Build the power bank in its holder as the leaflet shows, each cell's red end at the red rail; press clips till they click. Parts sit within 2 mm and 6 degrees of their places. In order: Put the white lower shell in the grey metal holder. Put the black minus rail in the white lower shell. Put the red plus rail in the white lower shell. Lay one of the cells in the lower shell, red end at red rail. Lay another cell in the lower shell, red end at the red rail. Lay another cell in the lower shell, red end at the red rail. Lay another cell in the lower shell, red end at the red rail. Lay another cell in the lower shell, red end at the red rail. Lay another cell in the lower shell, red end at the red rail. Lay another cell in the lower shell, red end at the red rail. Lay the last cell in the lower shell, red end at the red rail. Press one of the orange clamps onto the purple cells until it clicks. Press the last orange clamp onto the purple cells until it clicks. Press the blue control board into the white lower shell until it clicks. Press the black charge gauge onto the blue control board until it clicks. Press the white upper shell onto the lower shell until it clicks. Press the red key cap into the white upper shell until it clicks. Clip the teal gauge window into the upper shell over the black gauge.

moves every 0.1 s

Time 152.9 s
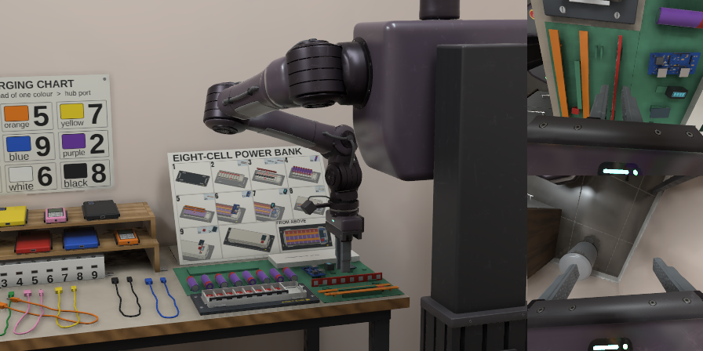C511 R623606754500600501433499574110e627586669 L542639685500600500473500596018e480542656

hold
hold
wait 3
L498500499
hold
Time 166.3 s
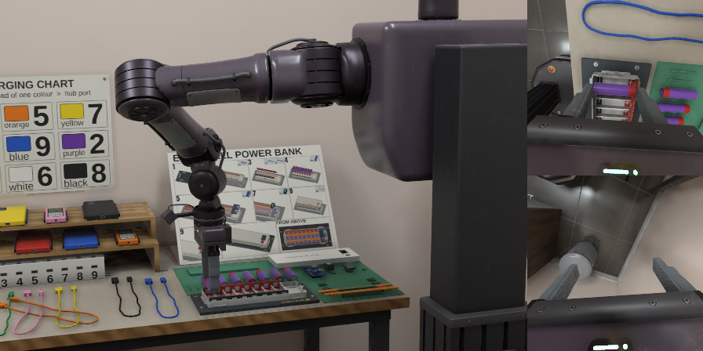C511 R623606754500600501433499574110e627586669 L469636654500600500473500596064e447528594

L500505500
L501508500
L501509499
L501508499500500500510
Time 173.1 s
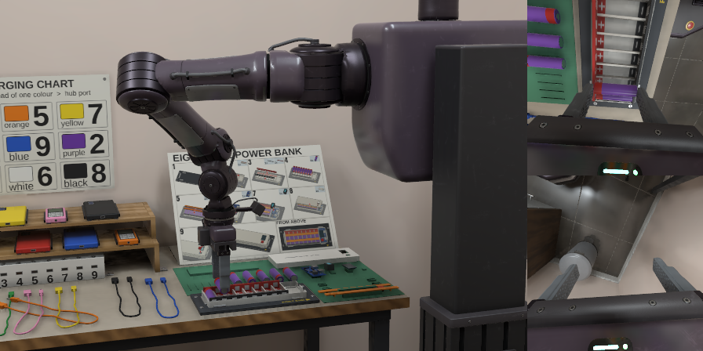C511 R623606754500600501433499574110e626586669 L475636655500600500527500404064e447525600

L500507499
L500508499
L501508499500500500510
L501505499500500500508
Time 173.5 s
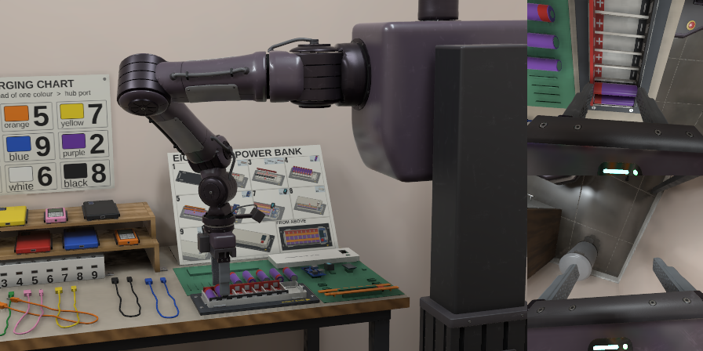C511 R623606754500600501433500574110e626586669 L474640655501600500527500404064e447526601

hold
hold
hold
hold
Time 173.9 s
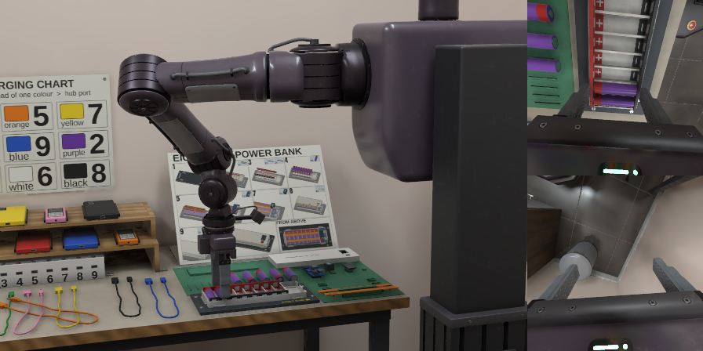C511 R623606754500600501433499574110e626586669 L474640655501600500527500404072e447526602

hold
L501499499
hold
hold
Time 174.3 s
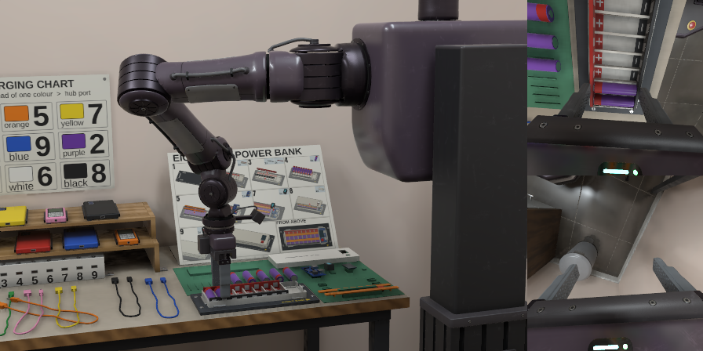C511 R623606754500600501433499574110e626586669 L474640655501600500527500404072e447526602

L501494502
L501490507500500500506
L500491520
L500495533
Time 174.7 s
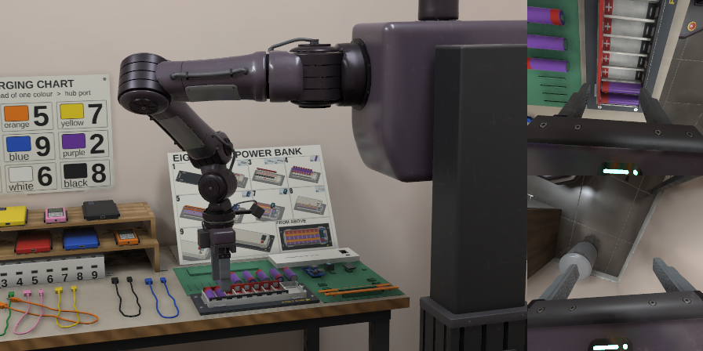C511 R623606753500600501433499574110e626586669 L474637660501600500527500404072e447526604

L500498542
L499499545
L499500542
L500501535
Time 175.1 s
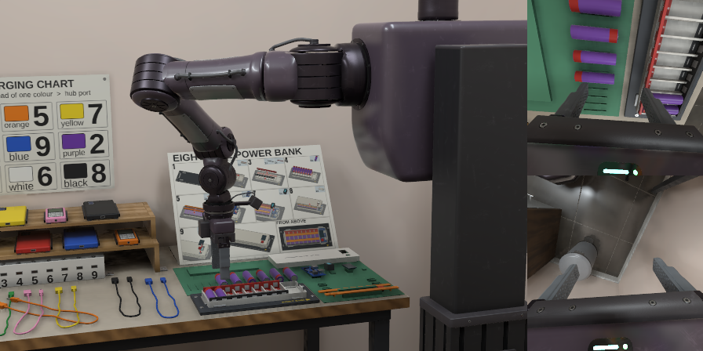C511 R623606754500600501433500574110e627586669 L473637679501600499527499404078e451526621

L501503522
L500504511
L500503504
hold
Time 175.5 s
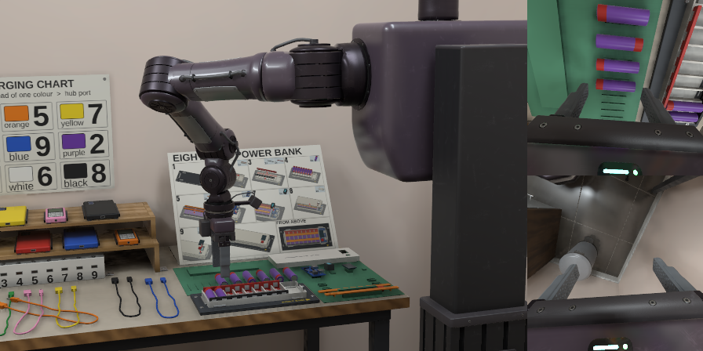C511 R623606754500600501433499574110e627586669 L473639686501600500527499404078e453528627

hold
hold
hold
L500502498
L500506498
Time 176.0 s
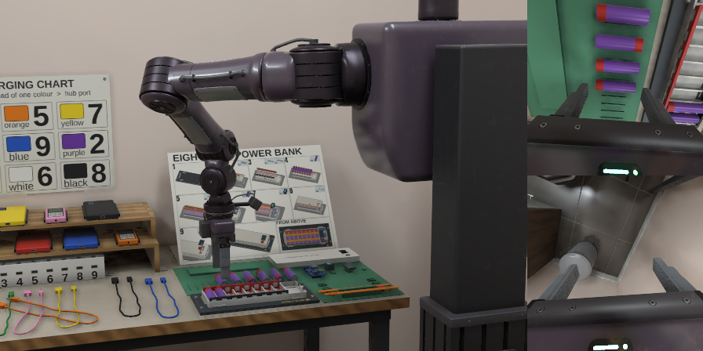C511 R623606754500600501433499574110e626586669 L472640686501600500527500404078e453528627

L500507498
L501505499
L501503500
L500502499
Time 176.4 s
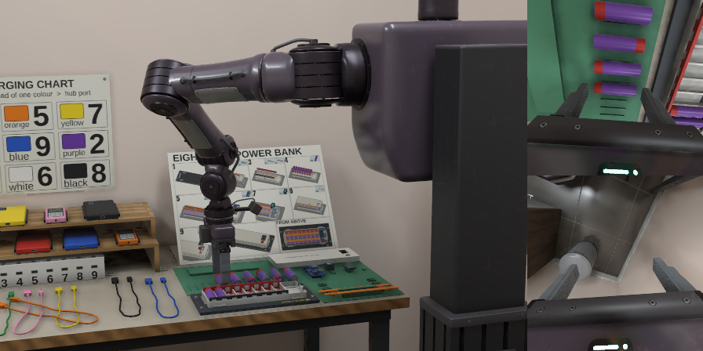C511 R623606754500600501433499574110e626586669 L473643686501600500527500404078e454529628

hold
hold
L501499499500500501475
hold
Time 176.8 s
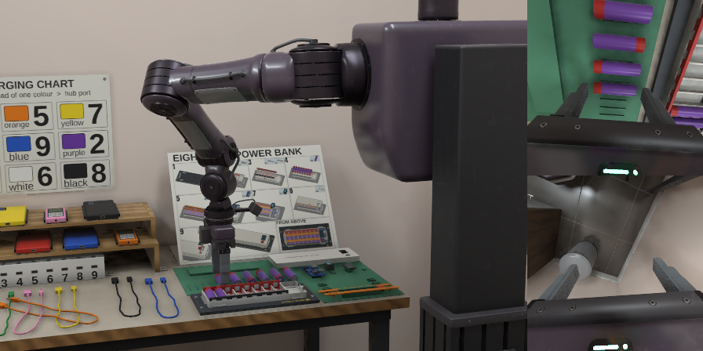C511 R623606754500600501433499574110e626586669 L472643686500600500527500404078e454529628

hold
hold
hold
hold
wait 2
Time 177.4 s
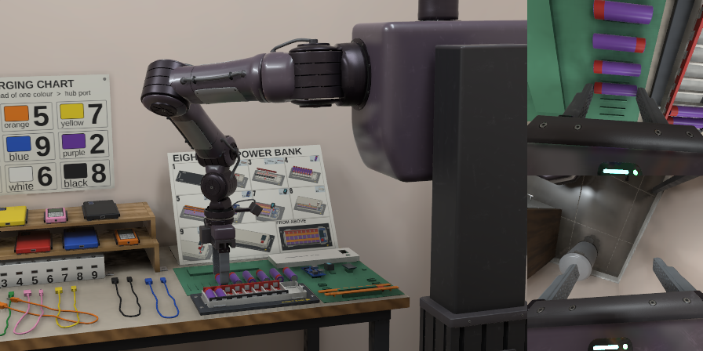C511 R623606754500600501433499574110e626586669 L472643686500600500527500404064e454529628

L501492499
L501484497
L503478486
L506477472
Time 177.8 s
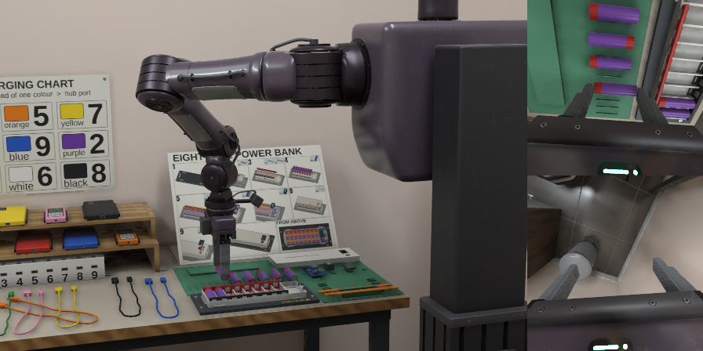C511 R623606754500600501433500574110e626586669 L473636682500600500527500404064e452527624

L509484460
L511493453
L511498454
L510501460
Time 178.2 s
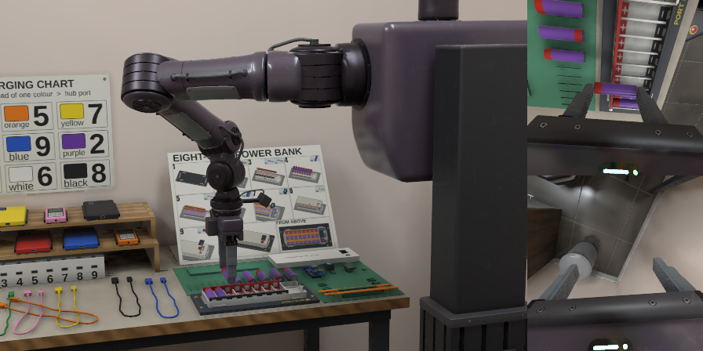C511 R623606753500600501433499574110e626586669 L478633662500600500527500404064e448526608

L507504473e497499485
L504505485
L502503494
L501501498
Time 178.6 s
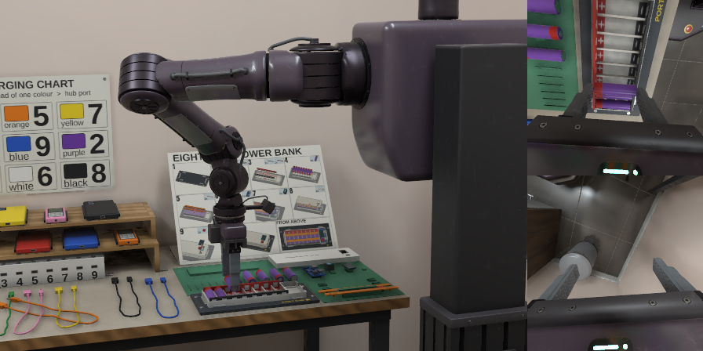C511 R623606754500600501433500574110e627585669 L480635657500600500527500404064e447526603

hold
hold
L501500499
L500502499
L500504499
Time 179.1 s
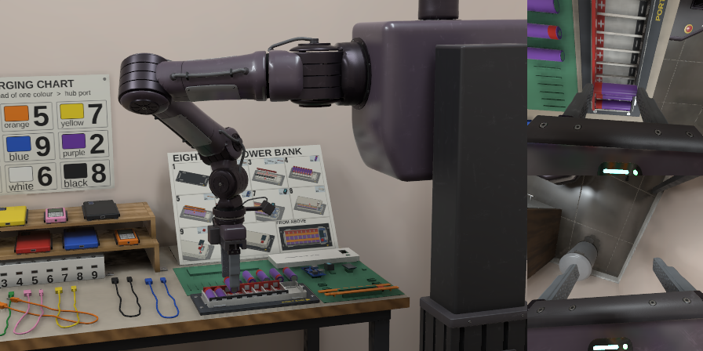C511 R623606754500600501433499574110e627586669 L480636657500600500527500404064e447526603

L501505499
L501506500
L501506500
L501506499
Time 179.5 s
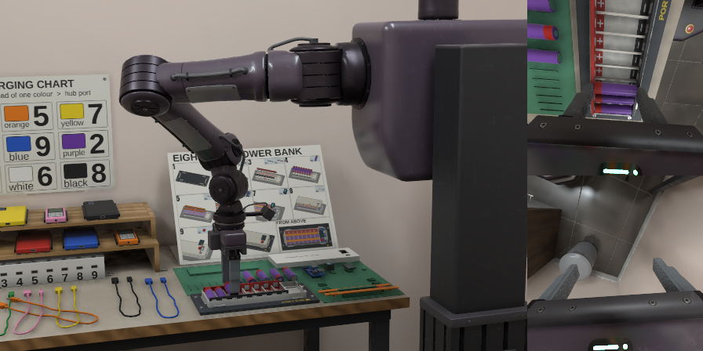C511 R623606754500600501433500574110e627586669 L480639657500600500527500404064e448527605

L501505499501500500510
L501503499500500500508
hold
hold
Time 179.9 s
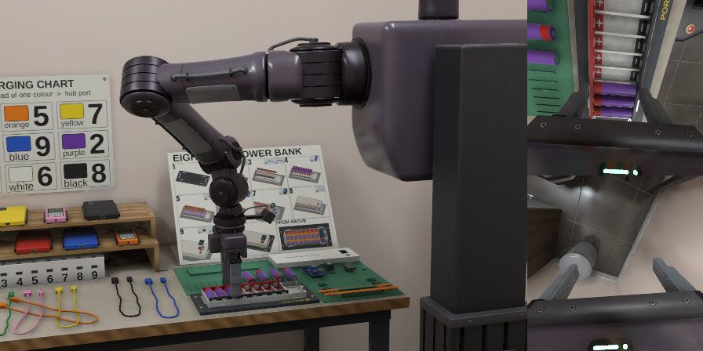C511 R623606754500600501433499574110e627586669 L480640657500600500527500404074e448527605

hold
hold
hold
hold
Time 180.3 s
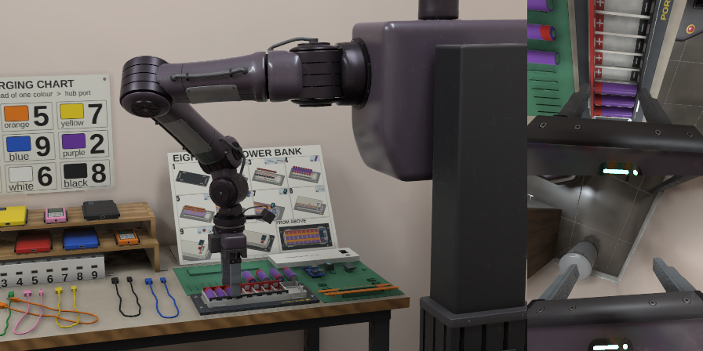C511 R623606754500600501433499574110e626586669 L480640657500600500527500404072e448527605

L501494502
L501490507500500500506
L502491521
L503495533
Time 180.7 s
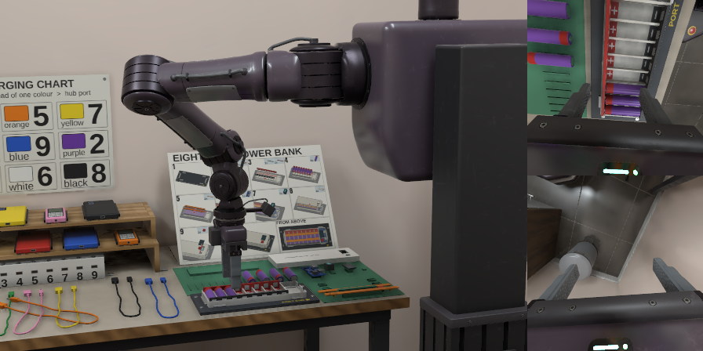C511 R623606753500600501433499574110e626586669 L480637663500600500527500404074e448527608

L503498542
L503500546e513500542
L504500543e515499540
L503500536
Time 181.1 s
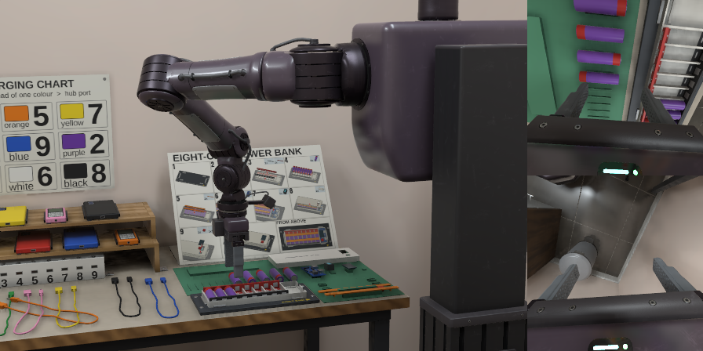C511 R623606754500600501433500574110e627586669 L480638683500600499527499404078e453527626

L502502523501500500500
L501505511
hold
L501501500
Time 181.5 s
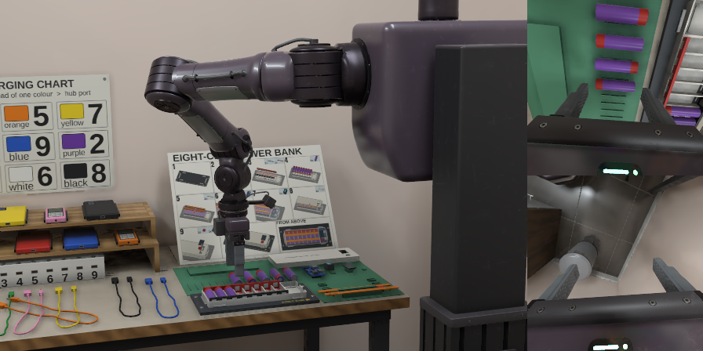C511 R623606754500600501433499574110e626586669 L480639688500600500527500404078e455528631

hold
hold
L500502499
L500505499
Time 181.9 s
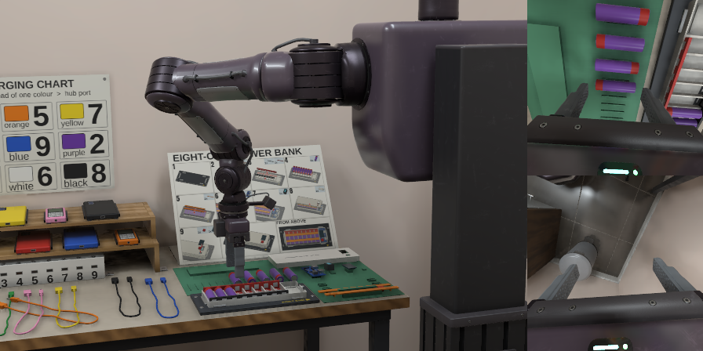C511 R623606754500600501433499574110e626586669 L480640688500600500527500404078e456528632

L500506499
L501506499
L501504499
L500502499
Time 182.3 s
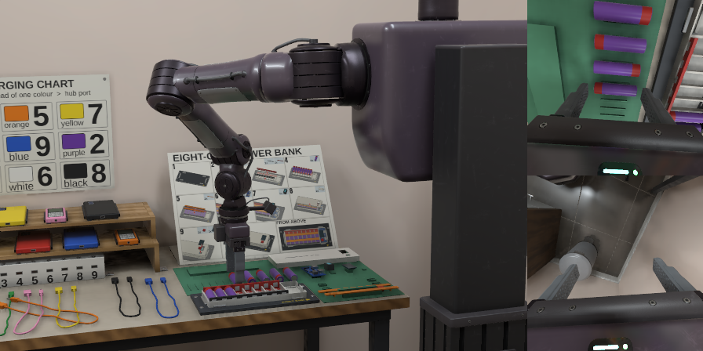C511 R623606754500600501433499574110e627586669 L481643688500600500527500404078e456530632

hold
hold
L501499499500500500475
hold
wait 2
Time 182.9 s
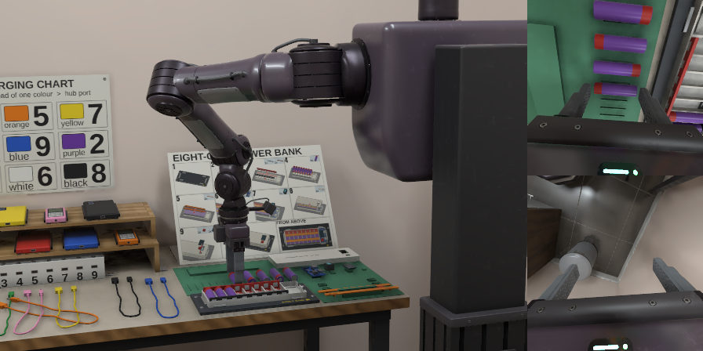C511 R623606754500600501433499574110e627586669 L480643688500600500527500404065e456530632

hold
hold
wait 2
L501492499
L501484496
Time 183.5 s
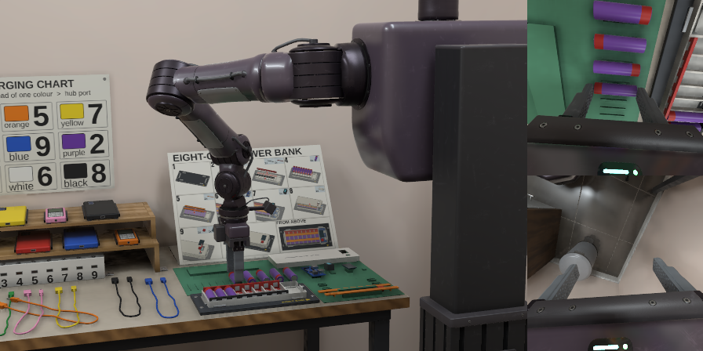C511 R623606754500600501433500574110e627586669 L481642688500600500527500404064e456529632

L502478485
L504477472
L505484460
L506493452
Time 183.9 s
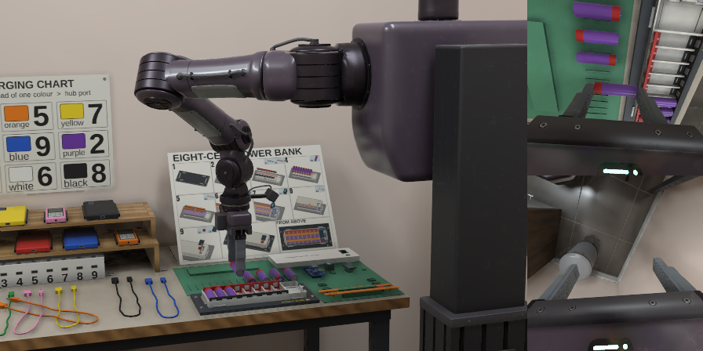C511 R623606754500600501433499574110e626586669 L482633677500600500527500404064e451526621

L506499452
L505501459
L504504473
L503505485
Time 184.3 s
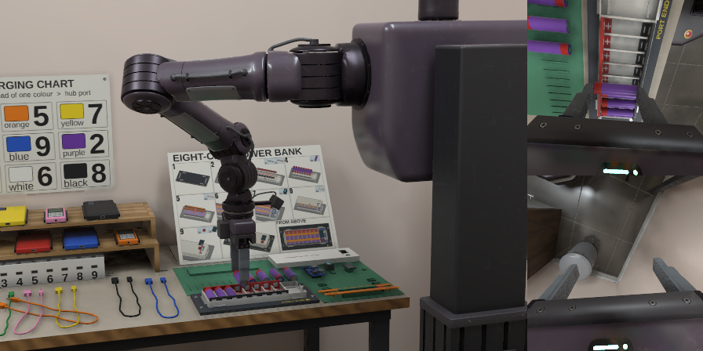C511 R623606753500600501433499574110e626586669 L485634660500600500527500404064e448526608

L502503493
hold
hold
hold
L500501499
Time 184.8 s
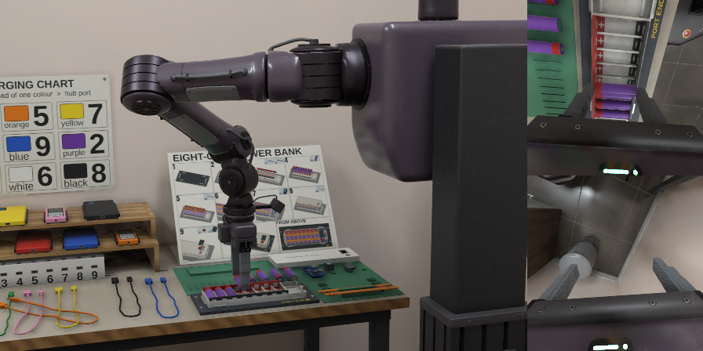C511 R623606754500600501433499574110e627586669 L485635658500600500527500404064e448527607

L500502499
L501504500
L501506500
L501506499
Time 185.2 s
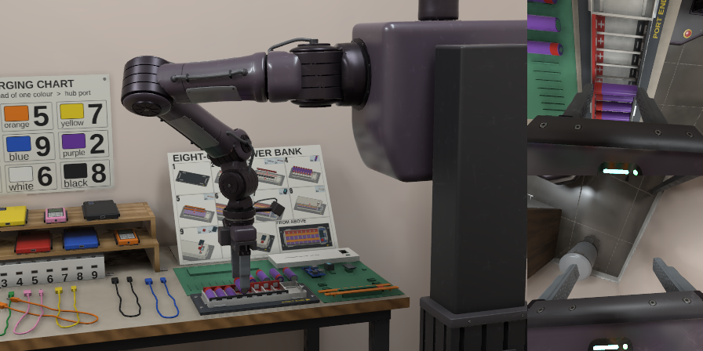C511 R623606754500600501433499574110e627586669 L485637658500600500527500404064e448527608

L501506499e501499507
L501506499
L501505499500500500510
L501503499500500500508
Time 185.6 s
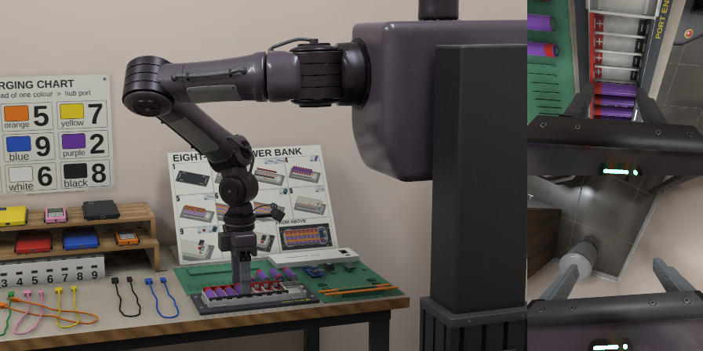C511 R623606754500600501433499574110e627586669 L485640658500600500527500404064e448527610

hold
hold
hold
hold
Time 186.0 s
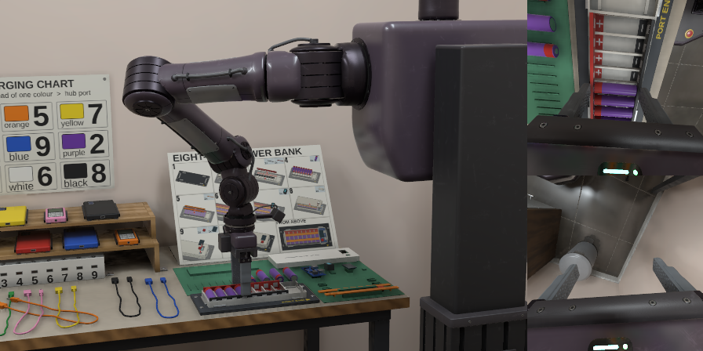C511 R623606754500600501433499574110e626586669 L485640658500600500527500404072e448528610

hold
hold
L501495502
L501490508500500500506
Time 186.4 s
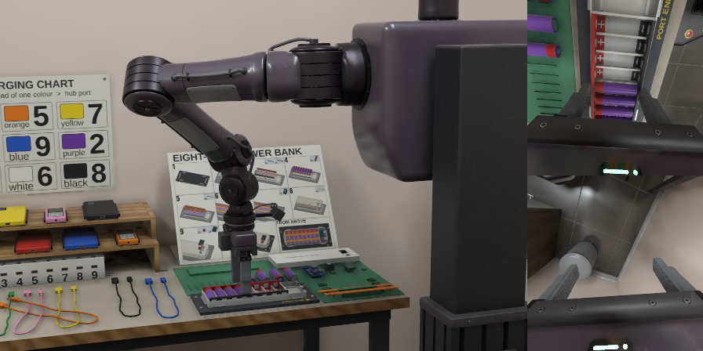C511 R623606754500600501433499574110e627586669 L485639659500600500527500404072e448527610

L504491521
L506495534
L507498543
L507499546
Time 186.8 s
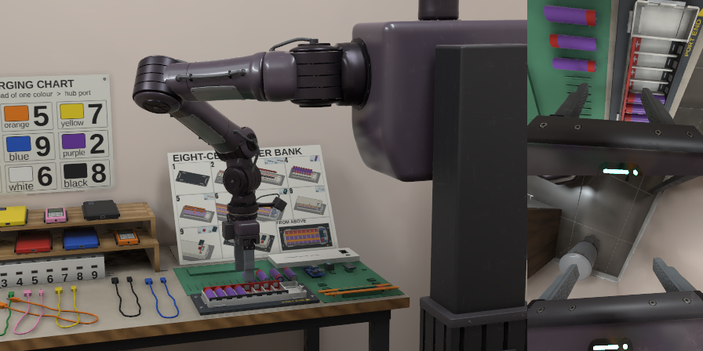C511 R623606754500600501433500574110e627586669 L487637676500600500527500404078e451527621

L507500543
L506501536
L505503523
L503504512
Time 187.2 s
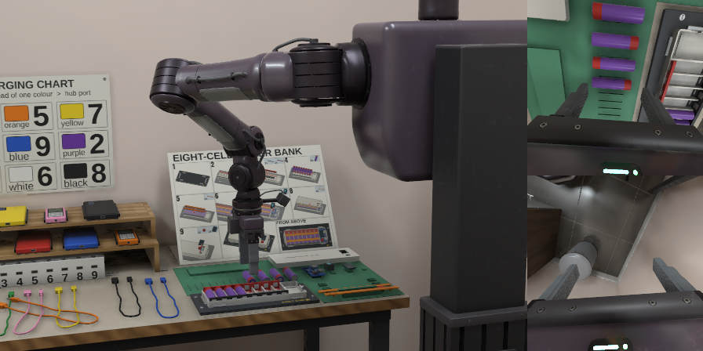C511 R623606754500600501433499574110e627586669 L489639689500600499527499404078e457529634

L501503504
hold
hold
L500499499
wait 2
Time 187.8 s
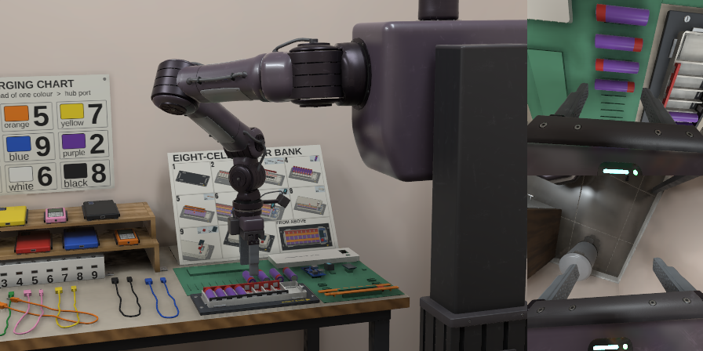C511 R623606754500600501433499574110e626586669 L489639690500600500527500404078e458530636

L500503499
L500506499
L500506499
L500505499
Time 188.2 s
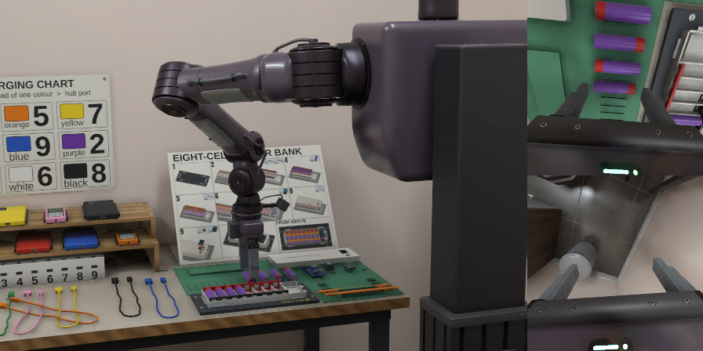C511 R623606754500600501433499574110e626586669 L488642690500600500527500404078e458531636

L501504499
L501502499
hold
L500500499
L500500499500500500475
hold
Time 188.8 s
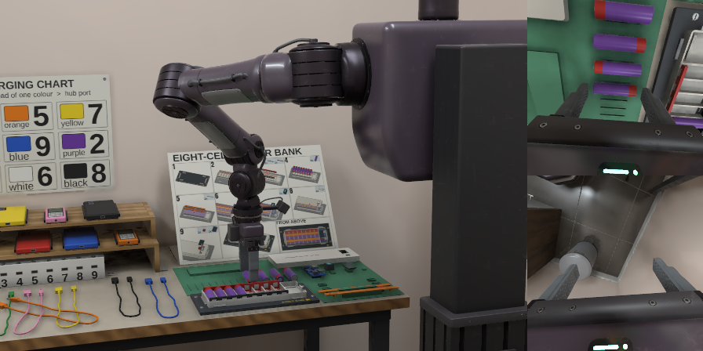C511 R623606754500600501433499574110e627586669 L488643690500600500527500404078e459531636

hold
hold
hold
hold
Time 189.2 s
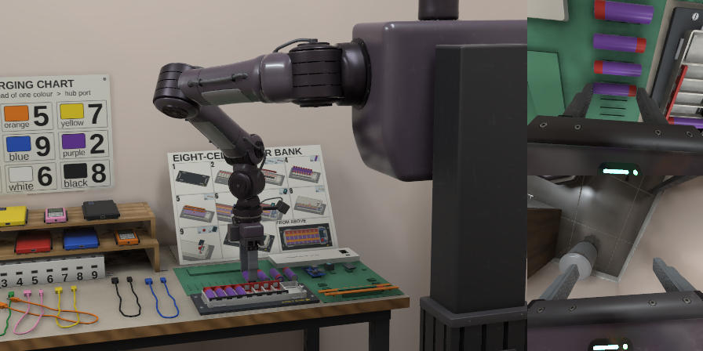C511 R623606754500600501433499574110e627586669 L488643690500600500527500404064e459531636

hold
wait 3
L501491499
L501482498500497500500
L501477493500482500500e494490492
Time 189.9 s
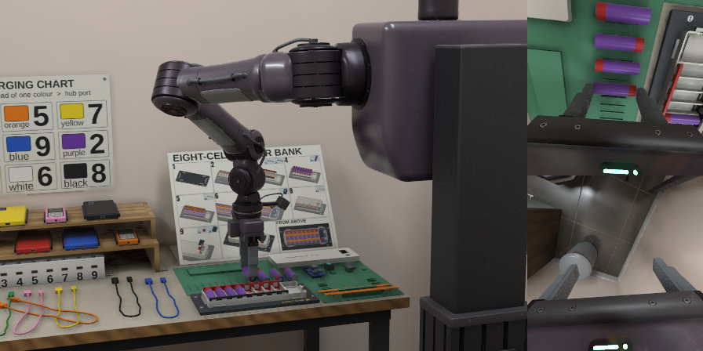C511 R623606754500600501433500574110e627586669 L488639690500600500529500404064e458530635

L501477488500467500500e493494489
L500485485500457500500e492500486
L500495482500451500500e494504488
L501499482500449500500
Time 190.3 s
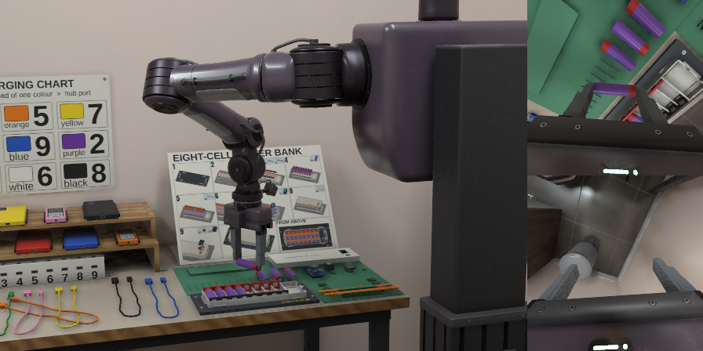C511 R623606754500600501433499574110e626586669 L489633684500600500580500440064e454529628

L502499482500448500500
L501500481499448500500
L501500482500448500500
L501500482500449500500
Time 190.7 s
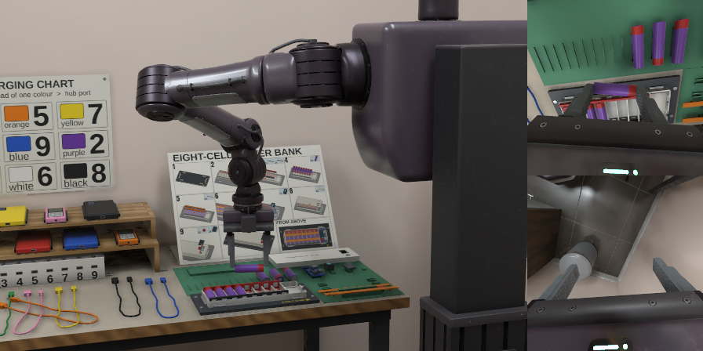C511 R623606754500600501433499574110e626586669 L489633676500600500599500516064e451532621

L501499482500449500500e497502489
L502499482499448500500e497501490
L501499482499448500500e497502489
L501500481500448500500e497503487
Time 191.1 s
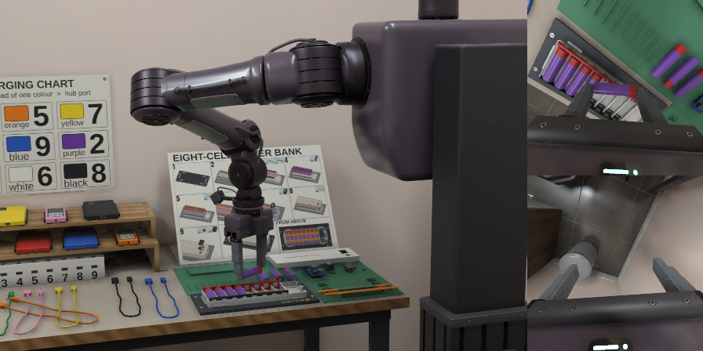C511 R623606754500600501433500574110e627586669 L490633668500600500557500582064e450533614

L502499482500449501500e497503488
L501500483500453500500e499502490
L501501485500458500500
L501503489500470500500
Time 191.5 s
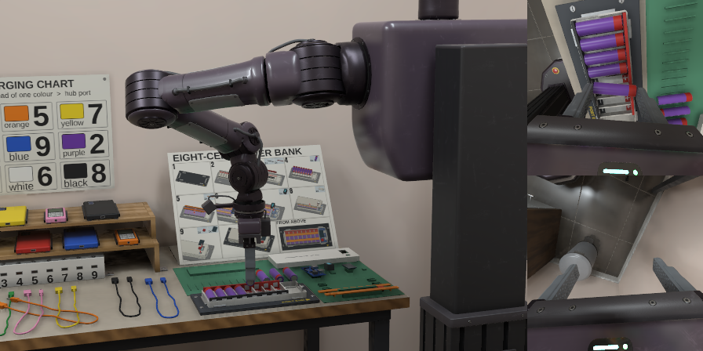C511 R623606754500600501433499574110e627585669 L490634661500600500488500599064e449533608

L501505494500483500500
L501504498500493500500
hold
L501499499
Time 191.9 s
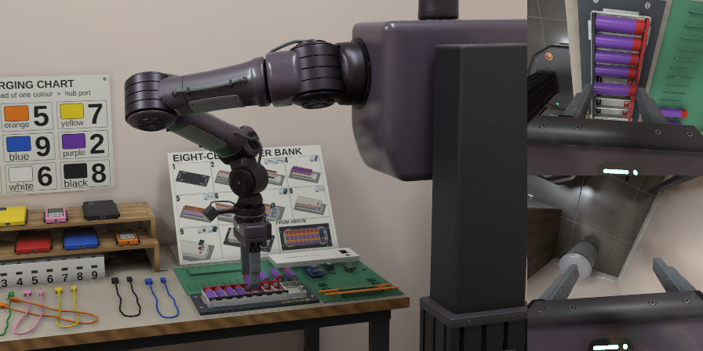C511 R623606754500600501433500574110e627585669 L490635660500600500473500596064e449534607

hold
hold
L501500499
L501502499
L501505499
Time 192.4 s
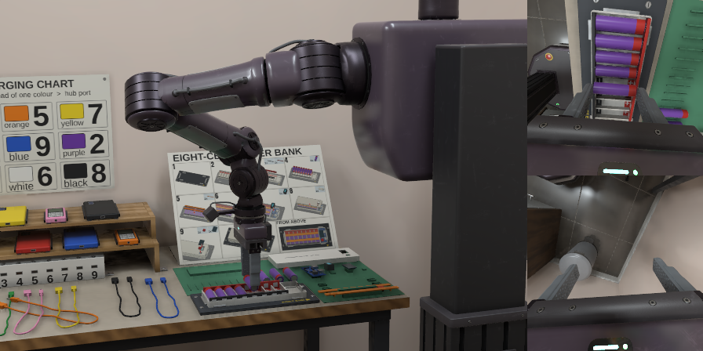C511 R623606754500600501433499574110e627586669 L490636660500600500473500596064e449534607

L501508499
L500509499
L500508499500500500510
L501504499500500500508
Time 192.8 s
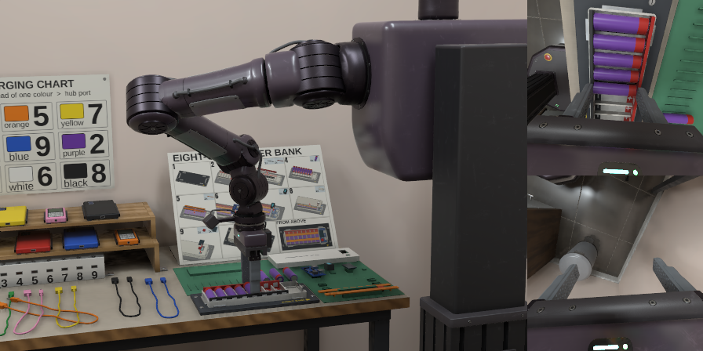C511 R623606754500600501433500574110e627586669 L490640660500600500473500596064e449536608

L501501499
hold
hold
hold
hold
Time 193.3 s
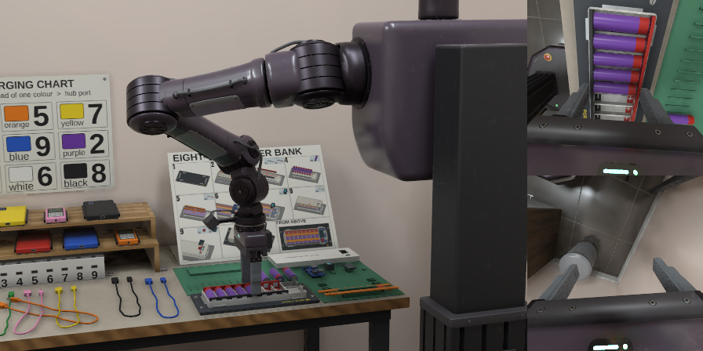C511 R623606754500600501433499574110e627586669 L490640660500600500473500596074e449536609

hold
hold
hold
hold
L501494503
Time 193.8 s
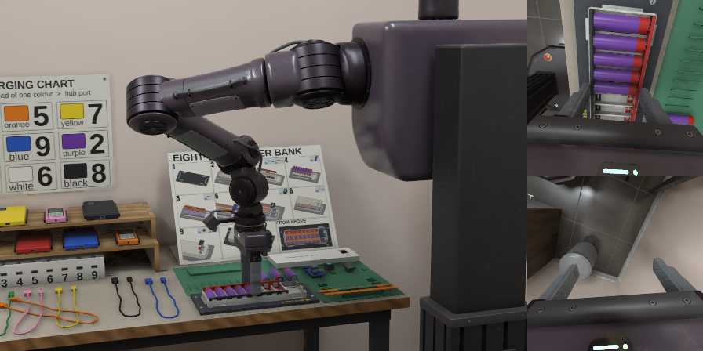C511 R623606754500600501433499574110e627586669 L490640660500600500473500596072e449536609

L502489508500500500506
L506491521
L509495535
L510498544
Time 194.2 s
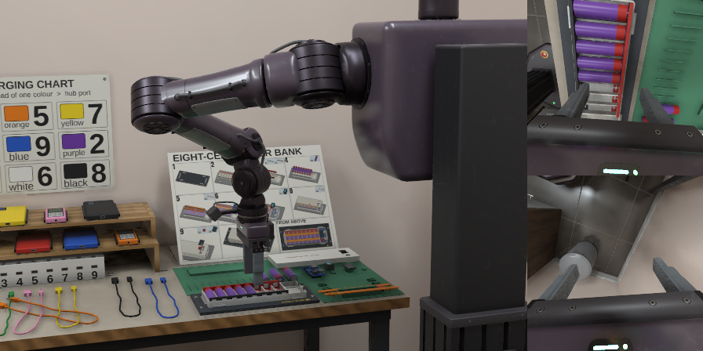C511 R623606753500600501433499574110e627586669 L492637669500600500473500596078e451537616

L511500547e517504543
L511500543
L509500537
L506503524
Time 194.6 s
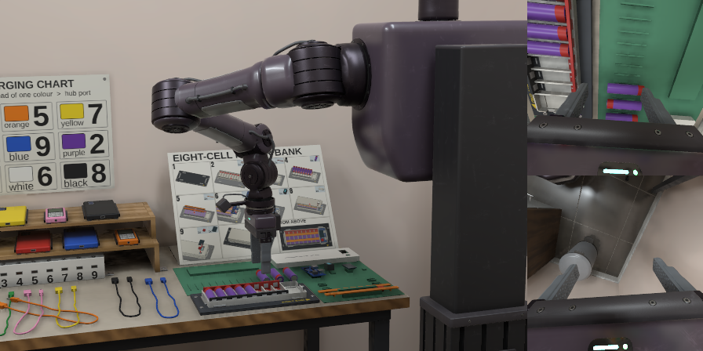C511 R623606754500600501433499574110e627586669 L496638689500600499473501596078e458539633

L504505512
L502504504
hold
hold
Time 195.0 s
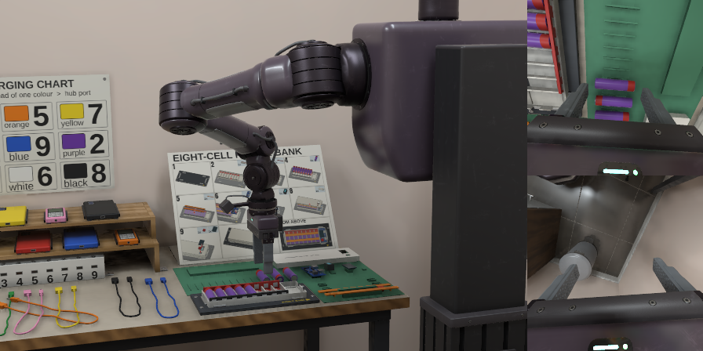C511 R623606754500600501433499574110e626586669 L497639692500600500473500596078e460540636

L500499499
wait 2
L500502499
L500506499
L500507499
